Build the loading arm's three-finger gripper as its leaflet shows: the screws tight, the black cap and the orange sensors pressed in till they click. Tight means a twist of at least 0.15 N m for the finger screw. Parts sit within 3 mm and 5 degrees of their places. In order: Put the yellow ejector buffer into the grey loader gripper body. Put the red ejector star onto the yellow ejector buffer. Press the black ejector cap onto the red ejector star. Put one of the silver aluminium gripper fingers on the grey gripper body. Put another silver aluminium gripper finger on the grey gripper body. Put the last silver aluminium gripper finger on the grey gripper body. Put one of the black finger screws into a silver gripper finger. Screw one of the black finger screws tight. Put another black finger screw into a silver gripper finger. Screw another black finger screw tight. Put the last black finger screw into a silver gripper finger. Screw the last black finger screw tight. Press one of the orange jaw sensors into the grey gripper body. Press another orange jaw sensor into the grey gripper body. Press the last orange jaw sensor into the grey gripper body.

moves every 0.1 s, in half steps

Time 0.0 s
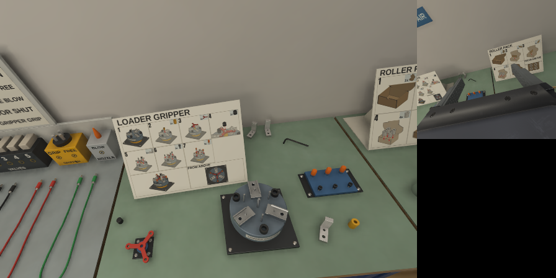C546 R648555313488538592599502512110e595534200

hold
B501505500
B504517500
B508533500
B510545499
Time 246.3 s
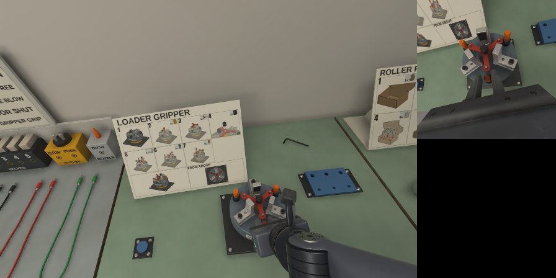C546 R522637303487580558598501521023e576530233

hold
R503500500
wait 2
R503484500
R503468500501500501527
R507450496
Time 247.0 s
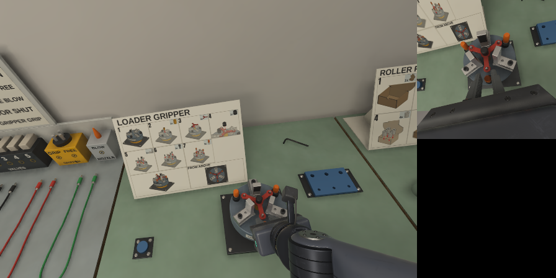C546 R522634303487580558598501521025e579530231

R510440491501500499500
R514430485
R517430482500502500500
R517440482
R514452485499500501500
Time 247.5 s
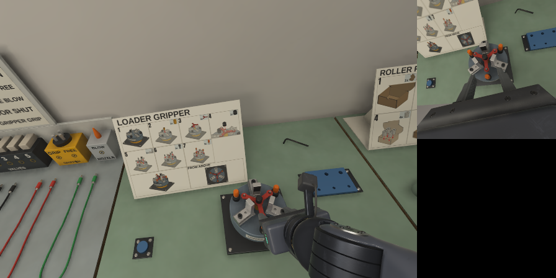C546 R525619300487580559598501520050e592530221

R512468489
R509482495
R504492499
hold
hold
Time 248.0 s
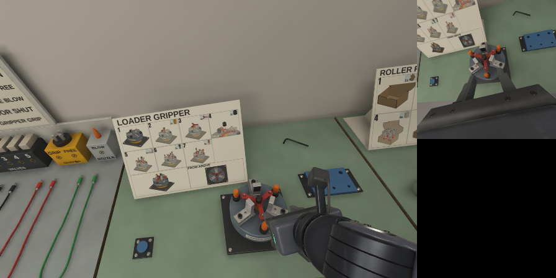C546 R527613298487580558598501520050e596530217

hold
hold
hold
hold
hold
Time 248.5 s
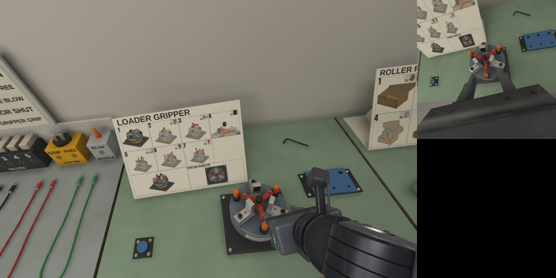C546 R527613298487580558598501520050e596530218

hold
hold
hold
hold
hold
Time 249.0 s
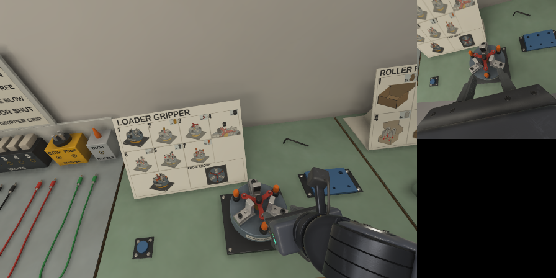C546 R527613298487580558598501520050e596530218

done
